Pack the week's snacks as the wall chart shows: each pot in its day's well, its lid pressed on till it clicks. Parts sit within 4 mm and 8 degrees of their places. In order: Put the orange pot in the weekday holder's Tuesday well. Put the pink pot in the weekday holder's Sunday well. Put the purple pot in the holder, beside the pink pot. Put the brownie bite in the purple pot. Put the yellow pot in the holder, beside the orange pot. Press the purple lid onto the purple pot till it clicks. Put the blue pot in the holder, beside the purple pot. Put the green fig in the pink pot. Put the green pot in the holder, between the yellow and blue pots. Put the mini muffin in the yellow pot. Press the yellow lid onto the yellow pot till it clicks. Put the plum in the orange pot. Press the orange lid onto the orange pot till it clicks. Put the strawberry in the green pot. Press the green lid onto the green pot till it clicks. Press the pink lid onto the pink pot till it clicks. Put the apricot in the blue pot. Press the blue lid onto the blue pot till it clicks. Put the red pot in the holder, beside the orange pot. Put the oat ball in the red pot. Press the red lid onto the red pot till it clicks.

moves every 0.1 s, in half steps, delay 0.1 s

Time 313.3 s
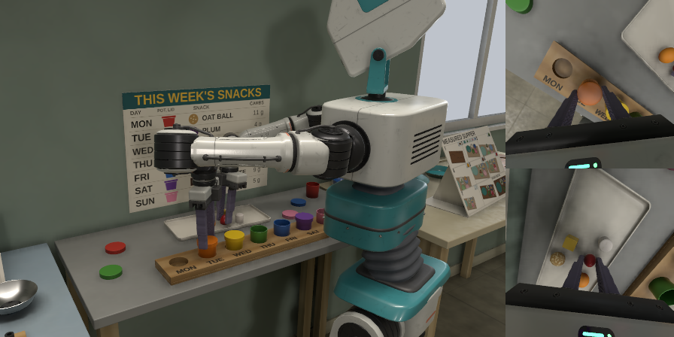C517 R482657592492599491575500434029e560572606 L474646530502600500520500598058e467560458

L498514501
L500514500500500500500
R498502501502502499495 L500506500
L500500500
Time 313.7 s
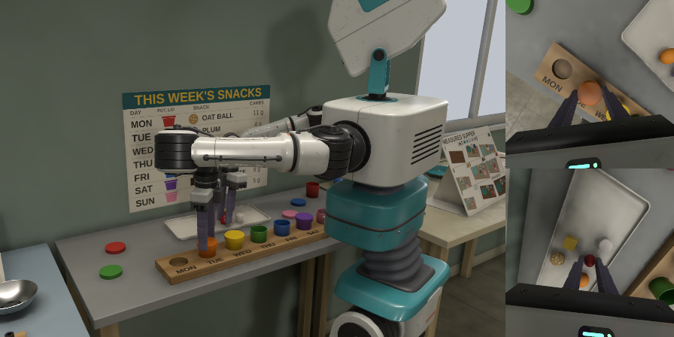C517 R482657592492599491575500434028e560572606 L474647530500600500520500598058e467560458

R500500500500500500500
hold
hold
hold
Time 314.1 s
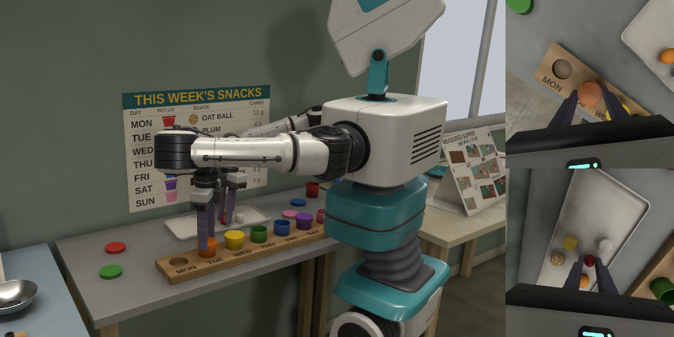C517 R482657592492599491575500434027e560572606 L474647530500600500520500598058e467560458

L500500500
hold
hold
L500500500500500500517
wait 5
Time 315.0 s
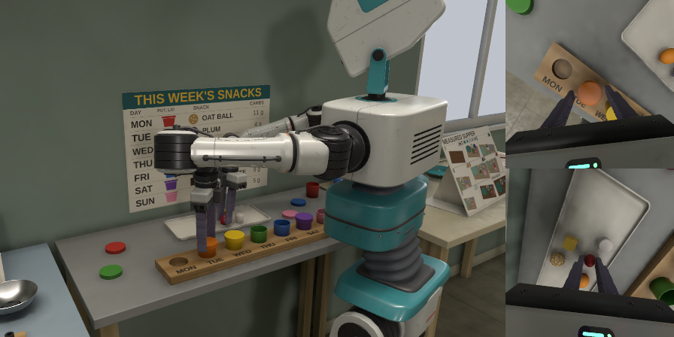C517 R482657592492599491575500434027e560572606 L474647530500600500520500598075e467560458

R500494500 L497492499
R500486500 L497482499
R502472496 L482470495
R507456488 L459460486
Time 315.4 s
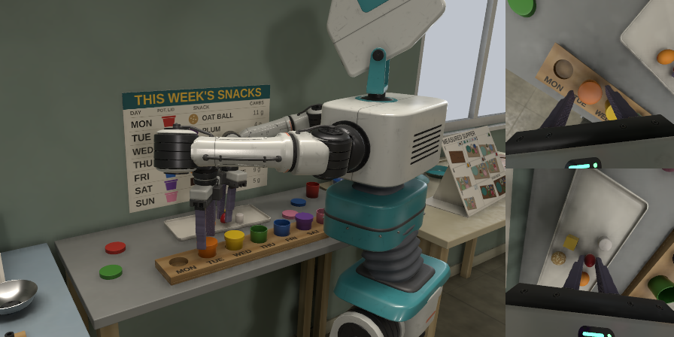C517 R482655592492599491575500434027e560571606 L473644530500600500520500598075e467559458

R516442477500494500500 L433466480
R529438461500482500500 L414486476
R538446448500476500500e516456520 L403504471
R545458438499472498500e516462516 L401514470e501502494
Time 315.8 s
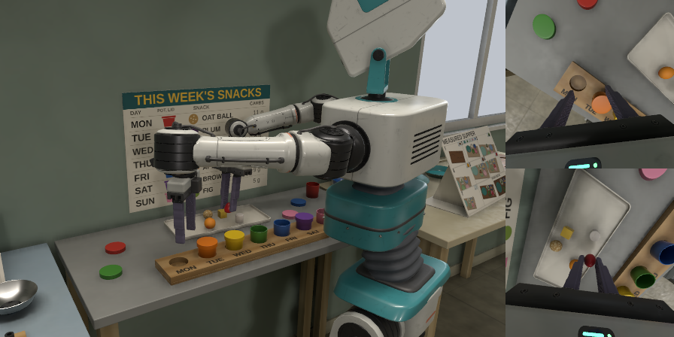C517 R487642585492599491580501440027e563563611 L457639525501600500520500598075e468558453

R551470432498470497500e513470513 L401520470e501500502
R552476431499470498500e511478509 L402520472
R553484428499470498500e505486504 L403522471
R553490428499472498500 L402524472
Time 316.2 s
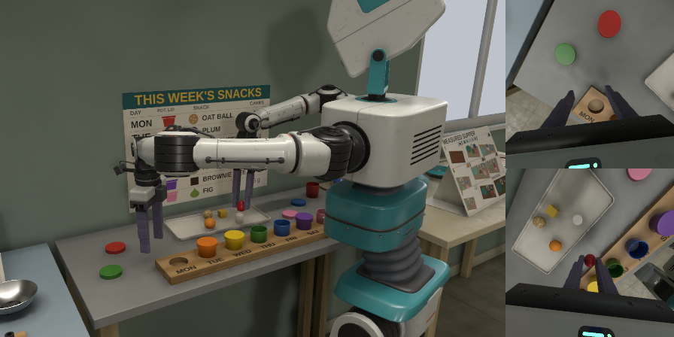C517 R498636571494599490592501460027e566556614 L435643518501600500520500598075e468559453

R549496433499474498500 L407524473
R542502440499478498500 L414524476
R532506454499484498500 L432522481
R522506471499490498500 L453516488
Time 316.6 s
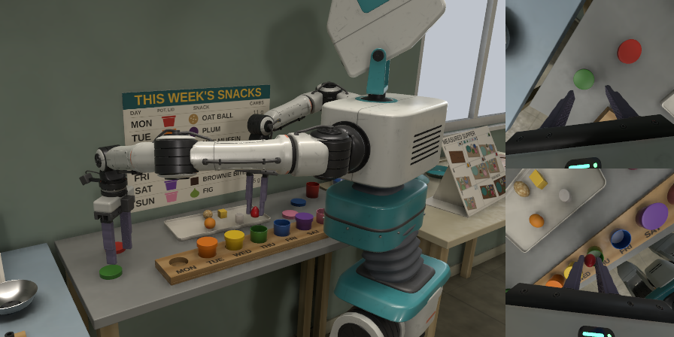C517 R508635557497599489597501477027e566554614 L416648512501600500520500598075e467563459

R512504485 L475508495
hold
hold
hold
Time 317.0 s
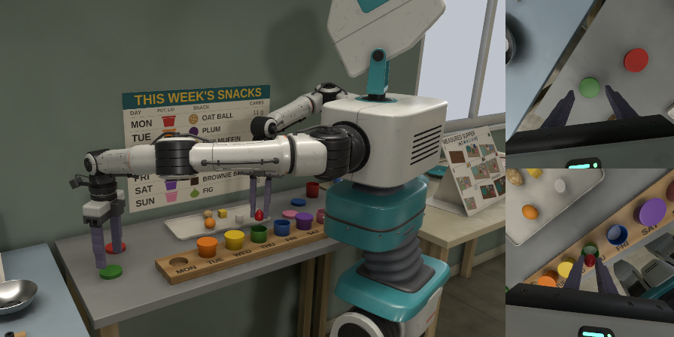C517 R511636554498599488598500480027e565554613 L411650511501600500520500598075e466565463

R500508500 L500508500
R499516498 L500520500
R499528498 L500534500
R500536500 L500544500
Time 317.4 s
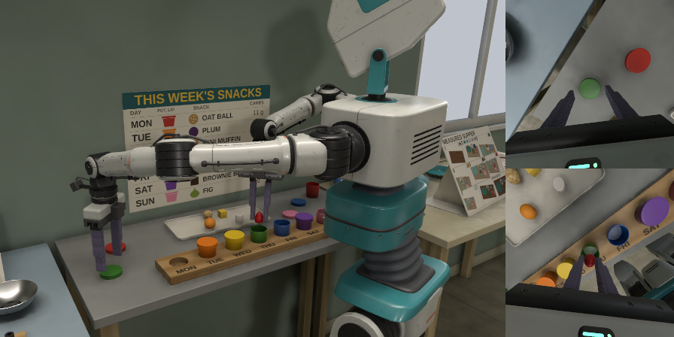C517 R510638554498599488598500480027e565555613 L411653511500600500520500598075e466566463

R500532500 L500538500
R500520500 L500524500
R500508500 L500510500
hold
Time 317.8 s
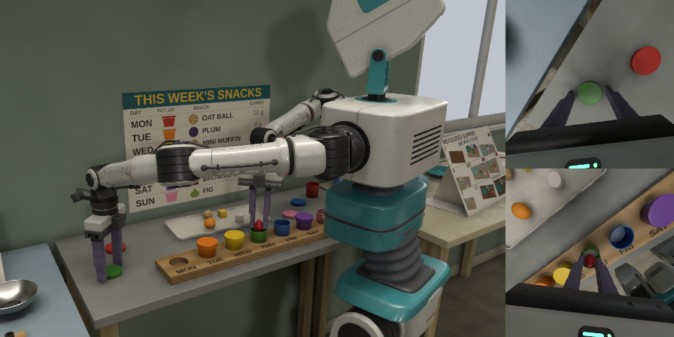C517 R510644554498599488598500480027e564559612 L411660511500600500520500598075e466569465

hold
R501500502500500500513 L500500500500500500476
hold
hold
hold
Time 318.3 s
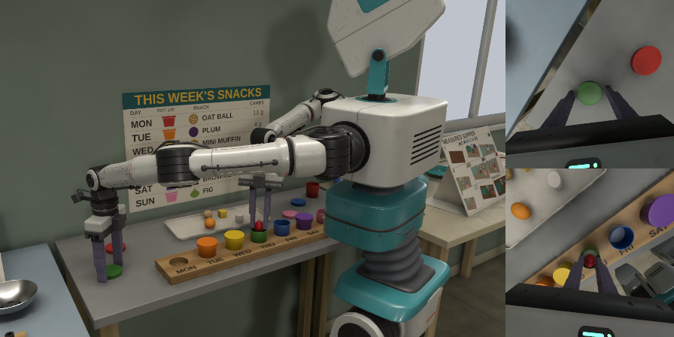C517 R511644554498599488598500480027e564559612 L411660511500600500520500598075e466570465

hold
hold
L500498500
R501496502 L500488500
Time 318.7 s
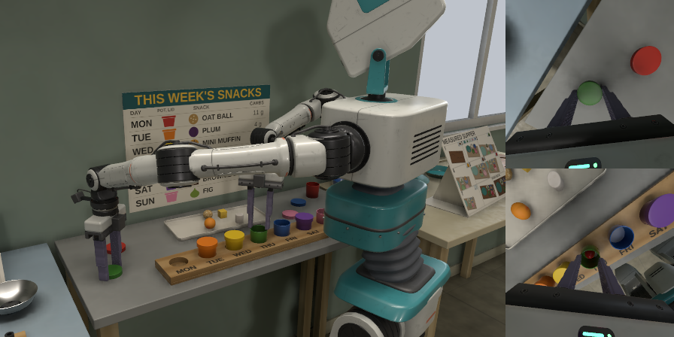C517 R511644554498599488598500480040e564559612 L411660511500600500520500598058e466570465

R502490506 L504474502500500500490
R510486518 L516454506
R516486530500498500534 L531438513499504498500
R523488545501494502500 L556440525498508497500
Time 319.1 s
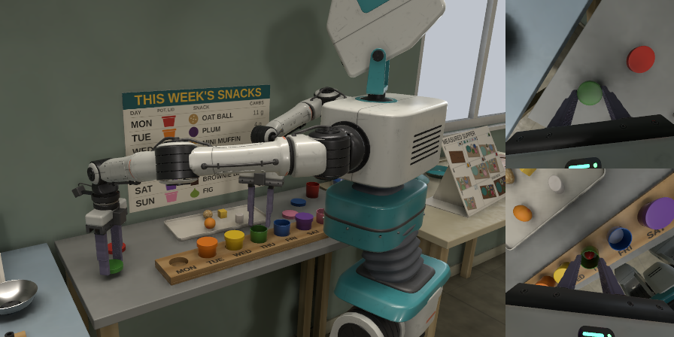C517 R511643556498599488598500480040e566558614 L413654511500600500520500598058e466567463

R528490556503488501500 L575452536498512494500
R531494561502482499500 L587468540497514492500e503476493
R532498563503478498500e539488529 L591482542499514491500
R531500561504476499500e541488528 L595488545498514489500
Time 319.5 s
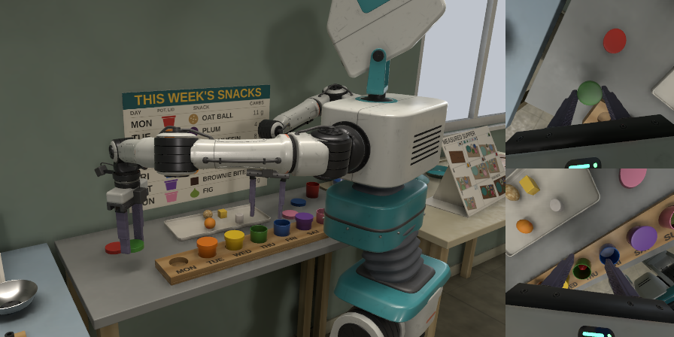C517 R517640568498599489599501489074e574556622 L428643519503600499528501596058e467560459

R529500560504474499500 L595490545498514489500
R529502558504474499500 L595490545497516492500
R528500556504476499500 L592490544497516492500
R530500555504476499500 L592490544496516491500
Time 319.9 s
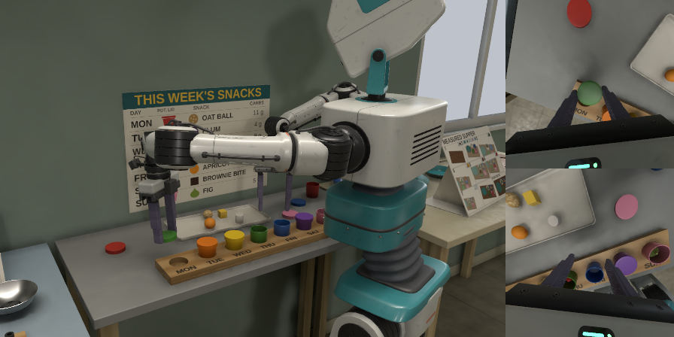C517 R523640581500600492600501508074e584555628 L448641529508600496539500592058e466558462

R528502556504476499500 L595490545496516491500
R528506556504476499500 L594490543497516492500
R528510556504476499500 L594492543497516492500
R528512556504476499500 L592492544497516492500e504490560
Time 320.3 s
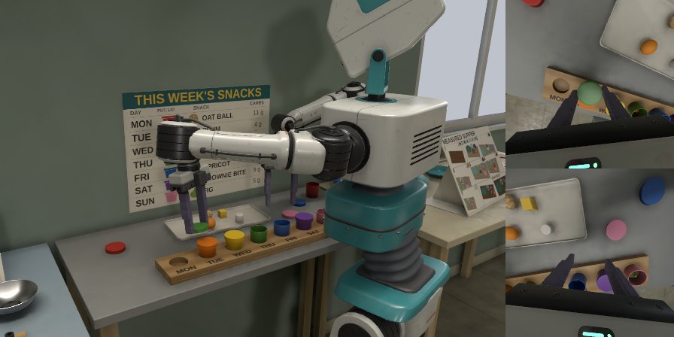C517 R529641592501600495597501524074e593555633 L466639538513599492549501587058e466558471

R528516556504476502500 L592492544496514493500e506494563
R527522554504476502500 L592494544496514493500e510502568
R527524551503478501500 L591500542496514493500e513502566
R523524545503482501500 L584506540497512495500e516502564
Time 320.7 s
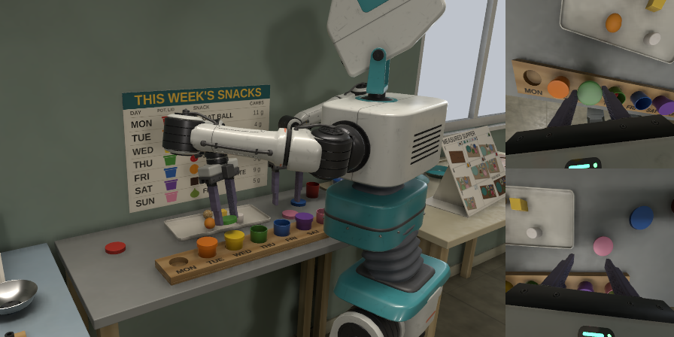C517 R536645606500600498590501544074e602556636 L490637549517598487560501580058e467557485

R516520535503486501500 L574508535497510495500
R510514522503490501500 L553508525
R506510513 L531506513501504497500
R503506505502498499500 L513502505
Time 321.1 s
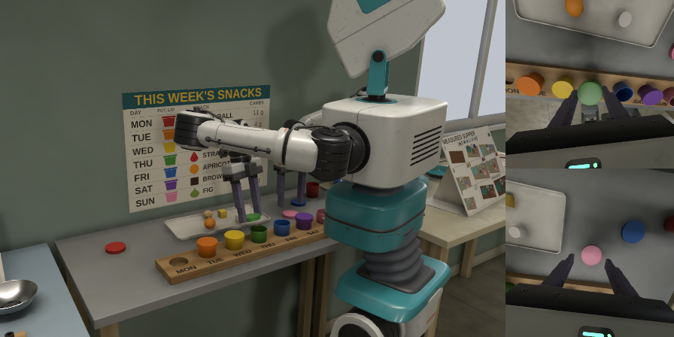C517 R539649614500600499584501555074e607559638 L505638557518597483565501576058e471558498

hold
R500500500500500500500
hold
L500502500
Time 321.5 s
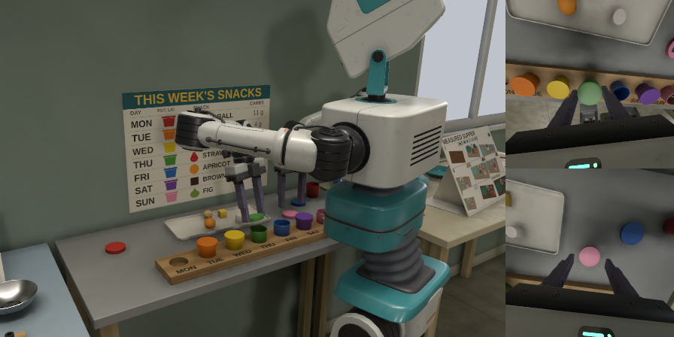C517 R540650615500600500583500555074e607559638 L507639557519597483566500575058e471558499

R500508500 L504508495
R500518500 L510514491
R500534500e489508498 L512518489
R500542500 L509518492
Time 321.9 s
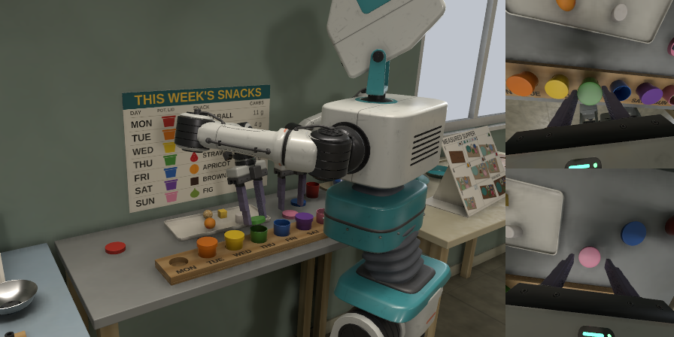C517 R540653614500600500583500555074e607560638 L509641556519597483566500575058e471559499

R500536500 L506516494
R500524500500500500476 L502512496
R500512500 L504508495
L507504493501500502500
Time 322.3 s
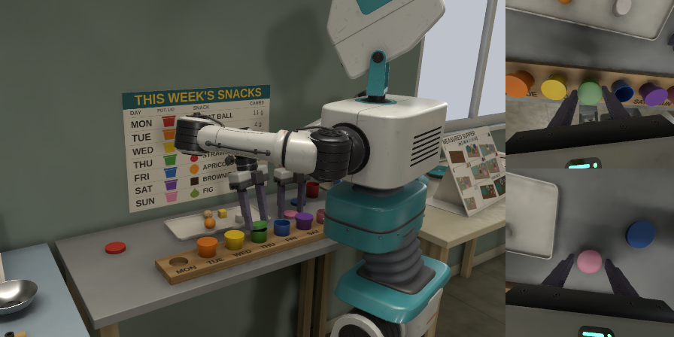C517 R540660614500600500583500555074e605563637 L510644555519597483566500575058e470561498

L506504494509500510500
L502504499518500519500
L500506500520500523500
L500510500520500523500
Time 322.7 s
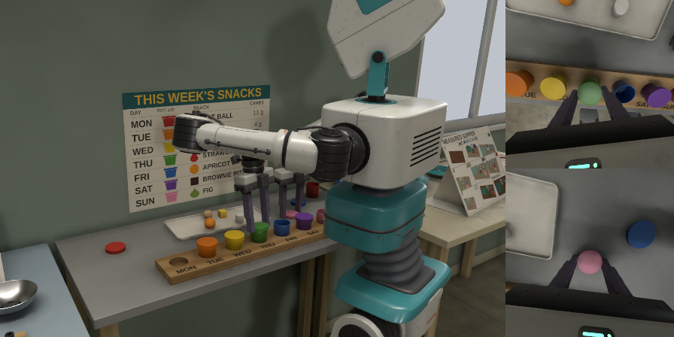C517 R540660614500600500583500555058e605563637 L511645554509599492566500575058e470560496

R500500500501500502490 L499512503514500514500
L499514503
L500514500e501500504
R498500501
